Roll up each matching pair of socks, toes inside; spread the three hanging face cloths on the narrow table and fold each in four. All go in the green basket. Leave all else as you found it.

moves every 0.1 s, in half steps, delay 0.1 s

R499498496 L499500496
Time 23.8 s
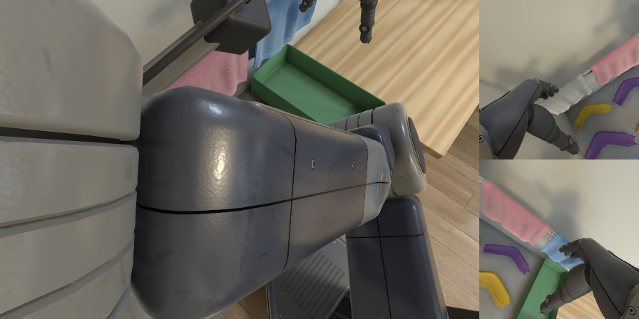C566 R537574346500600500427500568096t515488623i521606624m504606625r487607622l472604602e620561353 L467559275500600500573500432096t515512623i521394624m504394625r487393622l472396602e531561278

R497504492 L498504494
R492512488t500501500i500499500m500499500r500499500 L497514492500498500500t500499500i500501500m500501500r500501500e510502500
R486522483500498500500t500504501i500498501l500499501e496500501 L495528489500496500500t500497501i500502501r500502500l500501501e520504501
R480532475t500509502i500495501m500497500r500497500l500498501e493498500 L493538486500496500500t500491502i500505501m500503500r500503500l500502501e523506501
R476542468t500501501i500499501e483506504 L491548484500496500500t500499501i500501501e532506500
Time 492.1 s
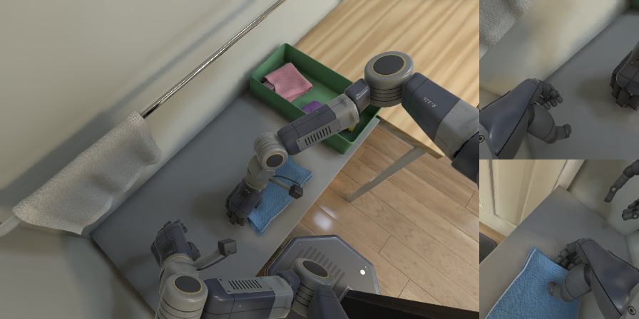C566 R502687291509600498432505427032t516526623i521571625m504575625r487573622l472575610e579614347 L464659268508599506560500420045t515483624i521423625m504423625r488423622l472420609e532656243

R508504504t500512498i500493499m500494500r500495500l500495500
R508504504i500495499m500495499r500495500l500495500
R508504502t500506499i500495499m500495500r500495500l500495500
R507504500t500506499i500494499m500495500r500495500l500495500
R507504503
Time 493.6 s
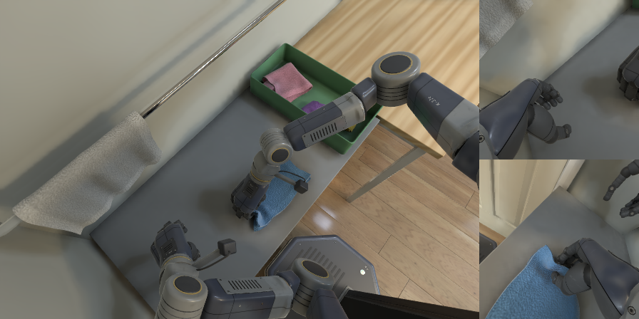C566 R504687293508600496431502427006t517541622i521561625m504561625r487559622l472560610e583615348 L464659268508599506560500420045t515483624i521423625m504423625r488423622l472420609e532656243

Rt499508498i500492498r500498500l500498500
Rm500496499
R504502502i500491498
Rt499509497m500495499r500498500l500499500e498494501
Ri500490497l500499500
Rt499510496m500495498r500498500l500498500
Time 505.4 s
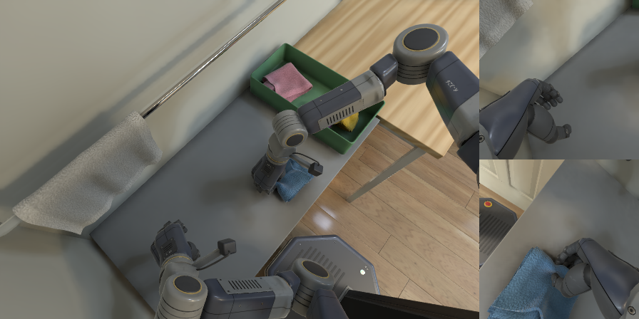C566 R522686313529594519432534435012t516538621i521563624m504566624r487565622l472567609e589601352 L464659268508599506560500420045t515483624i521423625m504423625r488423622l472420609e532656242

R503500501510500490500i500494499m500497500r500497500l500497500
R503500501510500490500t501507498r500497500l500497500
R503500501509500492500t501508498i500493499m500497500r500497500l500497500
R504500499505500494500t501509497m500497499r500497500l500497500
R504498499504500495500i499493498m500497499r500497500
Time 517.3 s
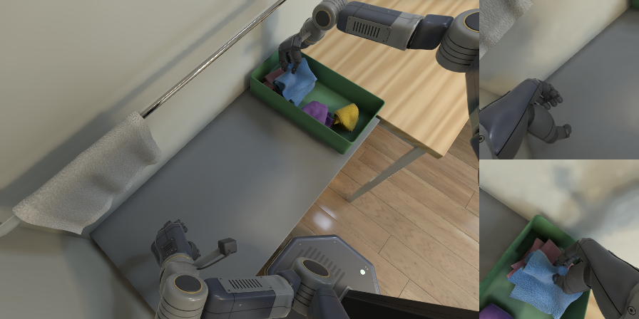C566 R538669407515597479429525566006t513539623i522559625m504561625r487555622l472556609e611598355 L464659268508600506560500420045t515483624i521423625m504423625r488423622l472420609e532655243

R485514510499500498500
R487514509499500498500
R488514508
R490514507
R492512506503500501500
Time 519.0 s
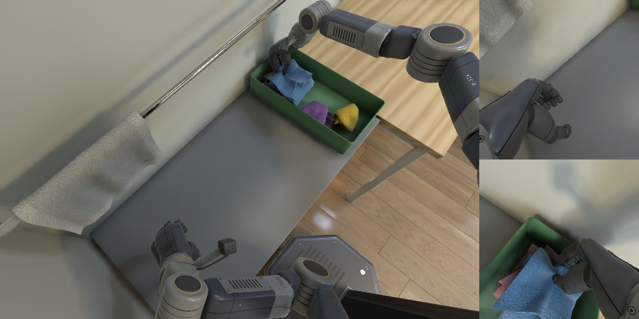C566 R532676411514597480429523566006t513539623i522559626m504560625r487554622l472555609e603603354 L464659268508599506560500420045t515483624i521423625m504423625r488423622l472420609e532655243

R500496500508502509500t503507498i499494498m501497499r500501500l500502500e520496501
R499496498510502510500t503499500i499500499m500500499r500506500l500507500
R498496497510500510500t502493501i499503500m500502500r501508500
R501496497508500509500t502493501i499503500l500507500
R501496497508500509500t501490501i500506500m500505500r500507500l500507500
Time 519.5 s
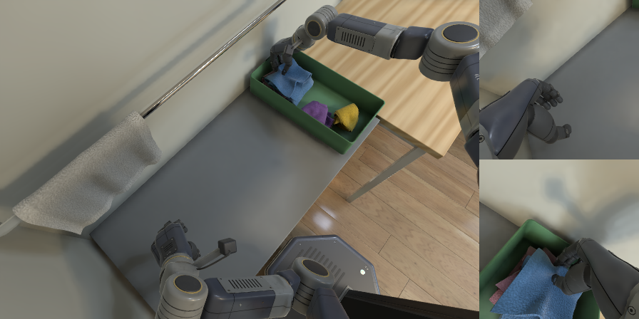C566 R532676412505599488428512568012t514534624i521561625m504561625r487560622l473561609e610603354 L464659268508600506560500420045t515483624i521423625m504423625r488423622l472420609e532655243

R501498497508500509500t501494500i500504500m500503500r500504500l500505500
R501498497507500507500t500494500i500505500m500507500r500506500l500506500
R501496497507500507500t500498500r500503500
R502496496507500507500t500496500i500505500m500508500r500505500l500506500
R501494494508500509500i500503500l500503500
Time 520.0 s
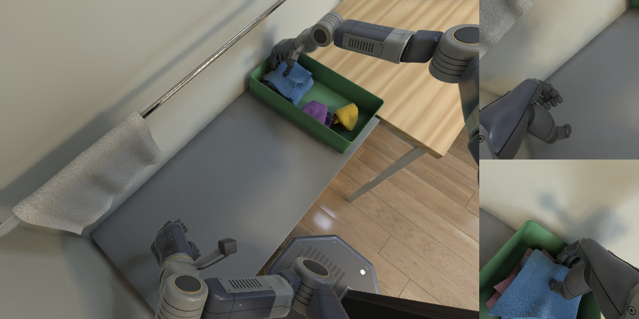C566 R532676412497600496427500569028t515526625i521568625m504570626r488568622l473571609e616604354 L464659268508599506560500420045t515483624i521423625m504423625r488423622l472420609e532655243

R502490496511500509500t500495500i500505500m500505500r500506500l500505500
R502484496510500510500m500501500r500503500
R503476493510500510500t500494500i500505500m500503500r500505500l500506500
R502468492510500510500t500497500m500502500l500503500e522486497
R503466491507502507500t500496500i500503500m500503500r500504500l500503500e522476497
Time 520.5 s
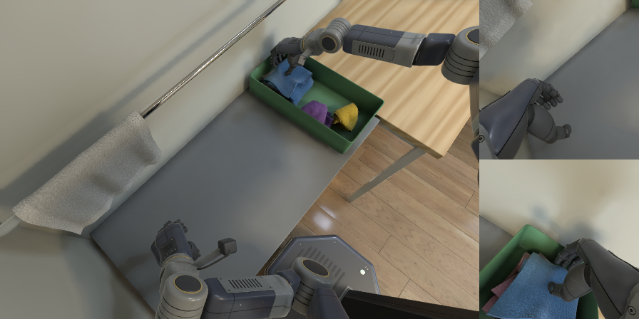C566 R532672412488599505428488568040t515519624i521574625m504575626r488575622l473577609e623603352 L464659268508600506560500420045t515483624i521423625m504423625r488423622l472420609e532655243

R507466485505504504500t500498500i500502500e522474497
R510464476504504502500e522476497
R515462468501504502500e525472495
R516464463500506500500e529470492
R515466461500508500500e524472493
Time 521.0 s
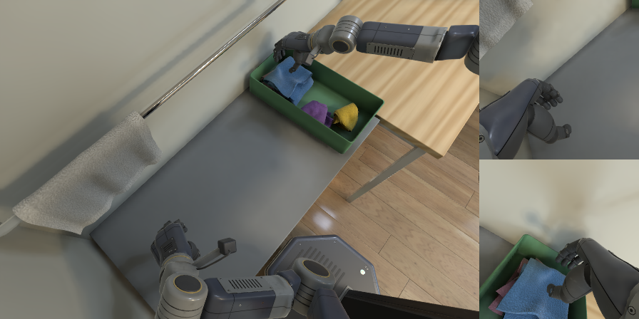C566 R535662406485598509431483570045t515517624i521577626m504577626r488578622l473579609e631595351 L464659268508599506560500420045t515483624i521423625m504423625r488423622l472420609e532655243

R513466462499508498500
R515466461496508498500
R515468458495508496500
R517470457495508496500
R513474459496508498500
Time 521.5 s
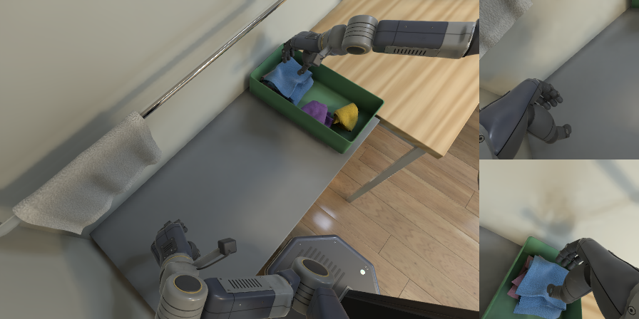C566 R540653395488599507437486577045t515517624i521577626m504577626r488578622l473579609e637588349 L464659268508599506560500420045t515483624i521423625m504423625r488423622l472420609e532655243

R511478463496508498500
R510484472498506497500
R507488478e505482497
R503494486e502490499
hold
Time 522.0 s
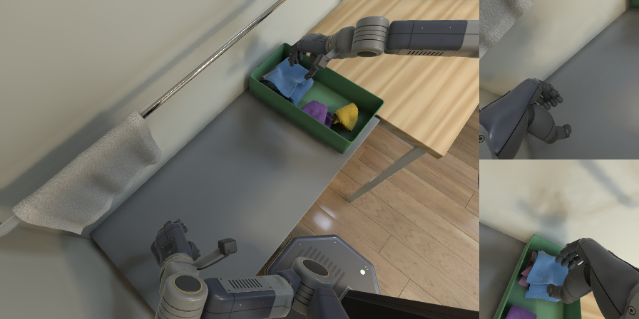C566 R542649389489599506440488579045t515517624i521577626m504577626r488578622l473579609e639585347 L464659268508600506560500420045t515483624i521423625m504423625r488423622l472420609e532655243

hold
hold
R498506504496498498500r500499500
R493514512495496496500t500502500i500499500m500499500l500499500
R489524520493492493500t500501500
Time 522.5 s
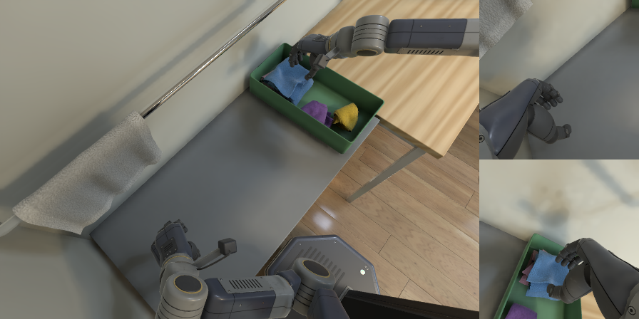C566 R541652390492600503438492578044t515518624i521576626m504577626r488577622l473579609e637585348 L464659268508600506560500420045t515483624i521423625m504423625r488423622l472420609e532655243

R488532525489490491500r500498500l500498500
R488538528488488489500t500505499i500497499m500498499
R488542528487488487500t500503500i500497500m500497500r500497500l500497500
R489540522485486486500t500505500m500498500l500498500
R491536516487486487500t500500501m500498500e454520514
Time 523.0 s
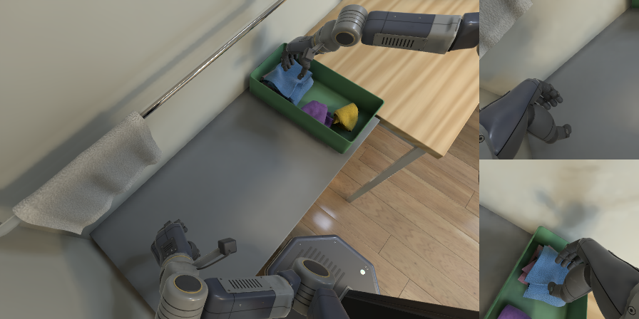C566 R538662397503600491430509571037t515522624i521573625m504574625r488574622l473576609e626591353 L464659268508600506560500420045t515483624i521423625m504423625r488423622l472420609e532655243

R497534509490492490500t500499500
R499532506494498492500
R498528501495500496500
R500526500495500496500
R500522500
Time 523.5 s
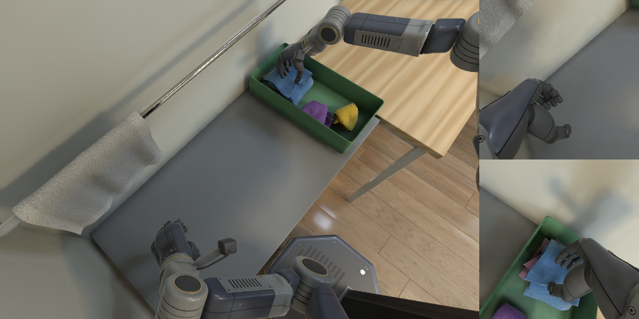C566 R538672399510598483429519567037t515521624i521573625m504573625r488574622l473575609e619596354 L464659268508600506560500420045t515483624i521423625m504423625r488423622l472420609e531656243

R501520497499500498500
R501516497
R502512496
R504506492
R506500491
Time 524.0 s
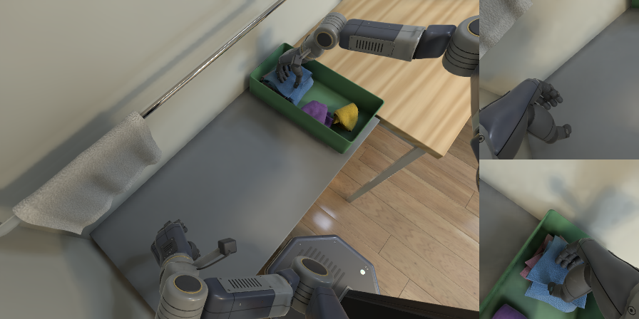C566 R538676398511598482429520567037t515521624i521573625m504573625r488574622l473575609e618599354 L464659268508599506560500420045t515483624i521423625m504423625r488423622l472420609e531656243

R509498489
R511498488
R513500487
R511498488e504492499
R508496490
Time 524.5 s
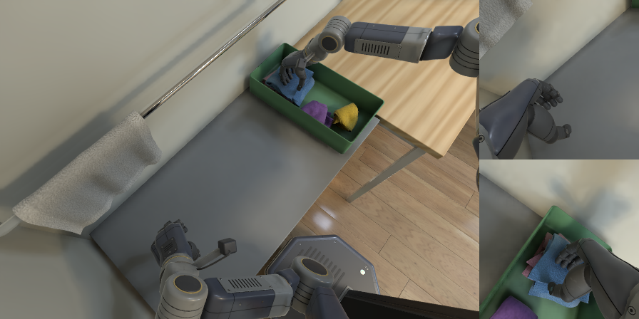C566 R541675396511598483429520567037t515521624i521573626m504573625r488574622l473575609e622598353 L464659268508600506560500420045t515483624i521423625m504423625r488423622l472420609e532655243

R506492491
R504482492503500501500
R501468494504500502500
R500462493503500505500
R502460492505504504500t500499500i500501500m500501500r500501500l500501500
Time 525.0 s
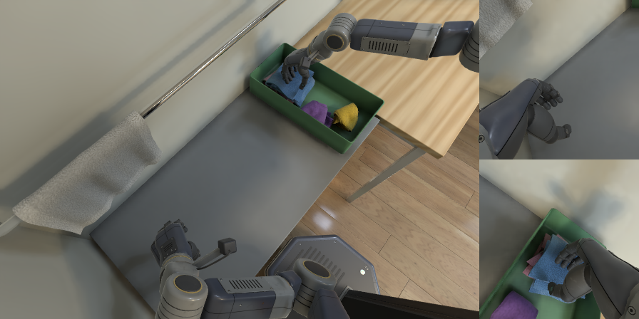C566 R542670395509598485428517568037t515521624i521573626m504573625r488574622l473575609e625595353 L464659268508599506560500420045t515483624i521423625m504423625r488423622l472420609e532655242

R503456486509510506500e518466495 Le498502501
R501454480512516511500t500498500i500502500m500503500r500502500l500502500e528456491
R500452471516520513500m500502500l500502500e527458489
R498448465515520511500t500498500i500502500m500502500r500502500l500502500
R497450463512516511500
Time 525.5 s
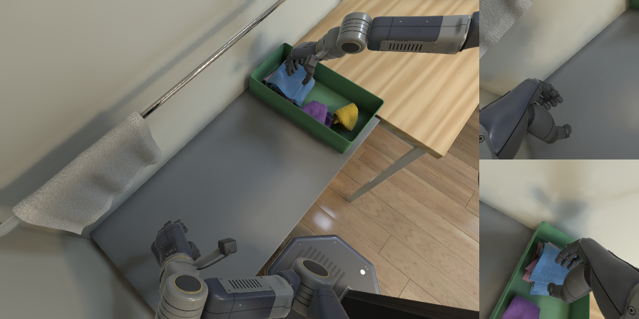C566 R542657389498600496438502579042t515519624i521575626m504575625r488576622l473578609e633584350 L464659268508600506560500420045t515483624i521423625m504423625r488423622l472420609e532656243

R496454466510514510500t500498500i500502500m500501500r500502500l500502500
R499464474507512507500i500501500m500501500
R499474481506508505500
R499486488
hold
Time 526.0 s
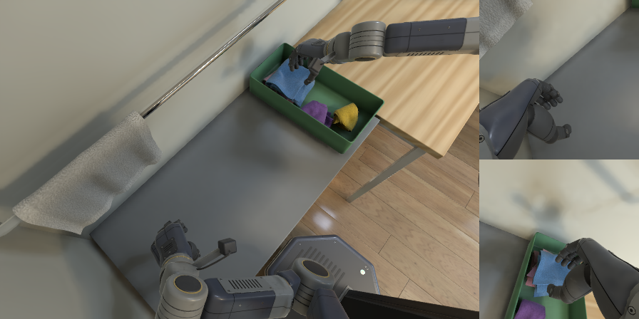C566 R541649384491600504446492584045t515517624i521577626m504577625r488577622l473580609e636581348 L464659268508600506560500420045t515483624i521423625m504423625r488423622l472420609e532655243

hold
R496498491499502503500e494496502 L498498497504498499500
R493498483497504507500 L497496495508494497500
R489496473497504509500 L494496495509492496500
R485494467496504515500 L492494496514490495500
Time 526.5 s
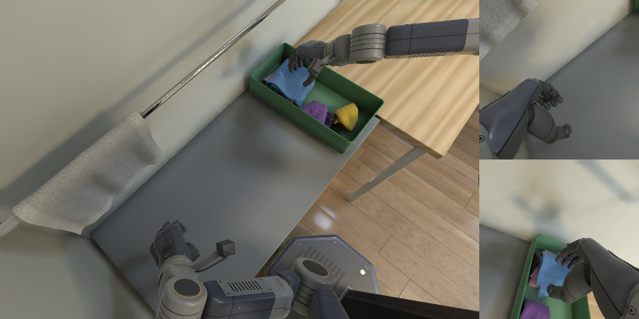C566 R539649381487599502448491585045t515517624i521577626m504577625r488577622l473580609e637581348 L463658268510599511563502422045t515483624i521423625m504423625r488423622l472420609e532655243

R483492461494506519500 L491492497517486493500
R481492458494508519500 L489492495522484493500
R477494455495508521500e507530500 L488492493522486493500
R474494452493508522500e503534501 L488492493520486491500
R474492452492506520500e500538500 L487492495520484491500e498496508
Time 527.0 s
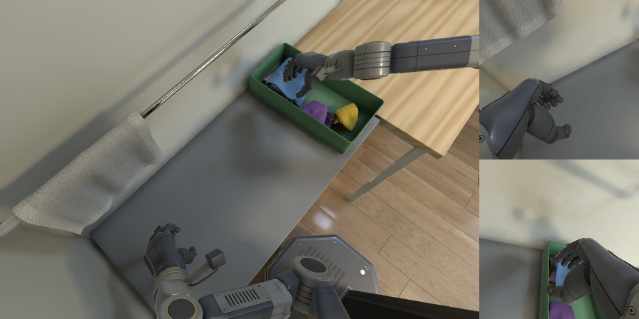C566 R533647369468595497456488589045t515517624i521577626m504577625r488577622l473580609e639590348 L460656268514594531573511432045t515483624i521423625m504423625r488423622l472420609e532654245

R476492454494506519500e498542501 L487492495519484492500e505490511
R476494454495508521500e496546501 L489492495520484494500e505488511
R473494453493508522500e490552500 L491492494522484493500
R472494452493508522500e487554499 L491492494520486491500
R472494452493508522500 L488492493520486491500
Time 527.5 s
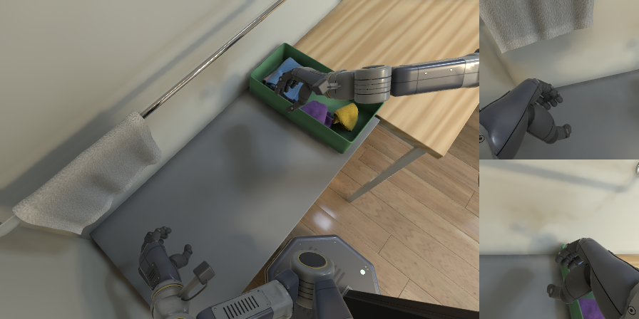C566 R525645357450586494466486593045t515517624i521577626m504577625r488577622l473580609e638603347 L457653268515585551583517447045t515483624i521423625m504423625r488423622l472420609e533652247

R470494453493506522500 L487492495519484492500
R470494453495506521500 L489492495520484494500
R470494453494508519500e471554496 L489490495522484493500
R470494453492508520500e467552494 L488490493520486491500
R467494452493508522500e464556490 L488492493520486491500
